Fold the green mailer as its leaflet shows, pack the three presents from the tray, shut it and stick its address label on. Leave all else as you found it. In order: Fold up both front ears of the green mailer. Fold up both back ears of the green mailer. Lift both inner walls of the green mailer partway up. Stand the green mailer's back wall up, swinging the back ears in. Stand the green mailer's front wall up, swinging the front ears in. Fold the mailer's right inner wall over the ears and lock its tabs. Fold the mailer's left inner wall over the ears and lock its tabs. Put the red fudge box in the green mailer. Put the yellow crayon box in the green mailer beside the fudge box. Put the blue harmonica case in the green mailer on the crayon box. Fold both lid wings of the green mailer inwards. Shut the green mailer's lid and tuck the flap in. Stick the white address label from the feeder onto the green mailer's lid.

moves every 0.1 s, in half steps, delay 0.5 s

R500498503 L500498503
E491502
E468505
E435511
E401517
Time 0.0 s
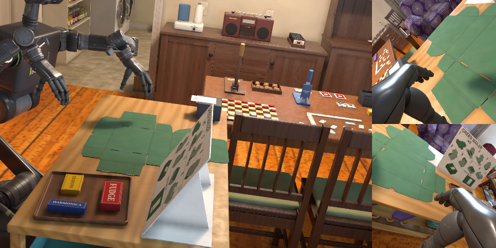C522 R395652644500600500595500469096t515488623i521606624m504606625r487607622l472604602e317645614 L461665727500600500405500530096t515512623i521394624m504394625r487393622l472396602e442639810

E373522
E357525
E354526
E365524
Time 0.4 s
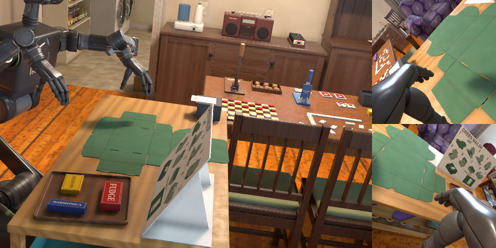C522 R396652644500600500595500469096t515488623i521606624m504606625r487607622l472604602e317645614 L462665727500600500405500530096t515512623i521394624m504394625r487393622l472396602e442639810

E388519
E423513
L498498502
R498496502
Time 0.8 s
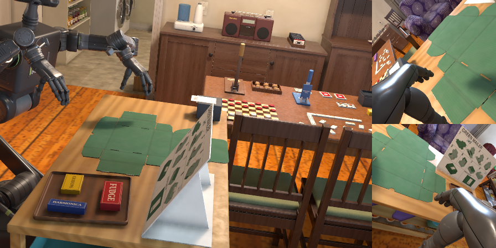C522 R396652644500600500595500469096t515488623i521606624m504606625r487607622l472604602e317645614 L462665727500600500405500530096t515512623i521394624m504394625r487393622l472396602e442639810

hold
hold
hold
hold
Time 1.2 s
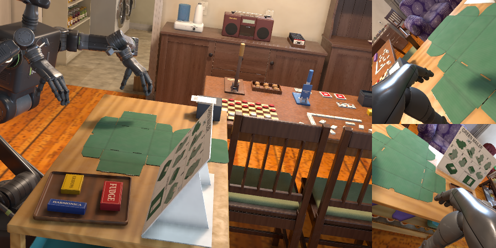C522 R395652644500600500595500469096t515488623i521606624m504606625r487607622l472604602e317645614 L462665727500600500405500530096t515512623i521394624m504394625r487393622l472396602e442639810

hold
E506498
E527493
E558485
E593477
E623469
E644463
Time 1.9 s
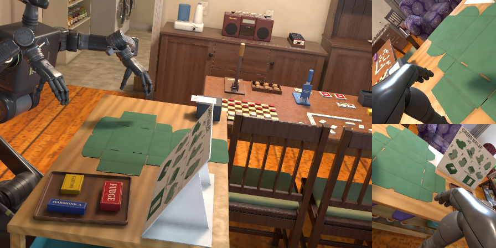C522 R395652644500600500595500469096t515488623i521606624m504606625r487607622l472604602e317645614 L461665727500600500405500530096t515512623i521394624m504394625r487393622l472396602e442639810

E654460
E652461
E637465
E612471
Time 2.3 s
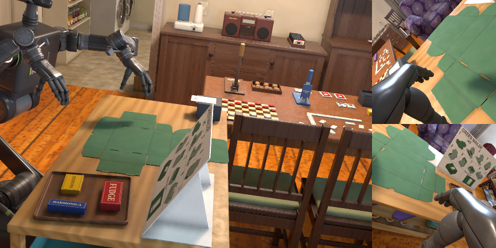C522 R395652644500600500595500469096t515488623i521606624m504606625r487607622l472604602e317645614 L461665727500600500405500530096t515512623i521394624m504394625r487393622l472396602e442639810

E578480
hold
hold
hold
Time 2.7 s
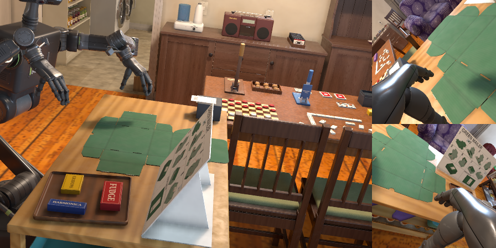C522 R395652644500600500595500469096t515488623i521606624m504606625r487607622l472604602e317645614 L461665727500600500405500530096t515512623i521394624m504394625r487393622l472396602e442639810

hold
hold
hold
hold
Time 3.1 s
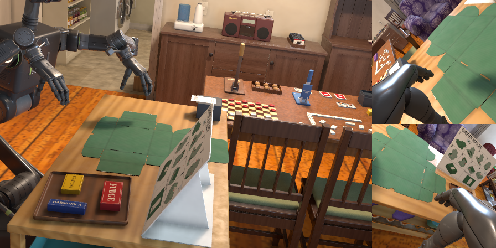C522 R395652644500600500595500469096t515488623i521606624m504606625r487607622l472604602e317645614 L461665727500600500405500530096t515512623i521394624m504394625r487393622l472396602e442639810

Lm500501500
Li498500500m500512501r500507501l500501501
Li496500500m500543488r500533498l502518507
Li495500500m501558464r502561474l505549500
Lm502543455r502554453l507562474
Li498500500m502519466r504530452l505543454
Lr502507473
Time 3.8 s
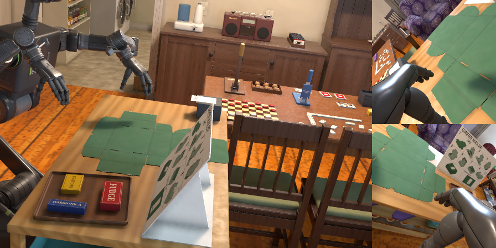C522 R395652644500600500595500469096t515488623i521606624m504606625r487607622l472604602e317645614 L461665727500600500405500530096t515512623i521394624m504397626r488395622l472396602e442639810

Lm500502493r500501492l501500480
Lm500501495r500500495
Rm500499500 Ll501500496
Ri498500500m500488501r500494501l500499500 Lr500499497
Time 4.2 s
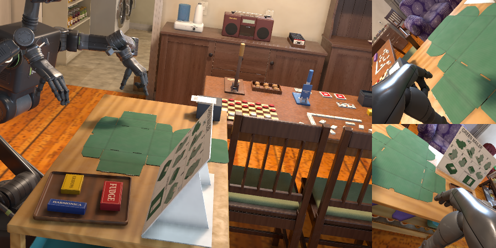C522 R395652644500600500595500469096t515488623i521606624m504606625r487607622l472604602e317645614 L461665727500600500405500530072t515512623i516396624m505454586r490458586l477456591e442639810

Ri496500500m500457488r500467498l502482507 Lr500500498l500500499
Ri495500500m502442464r502439474l505451500 Lr500500499
Rm502457455r502445453l507438474
Ri498500500m502481466r504470452l505457455
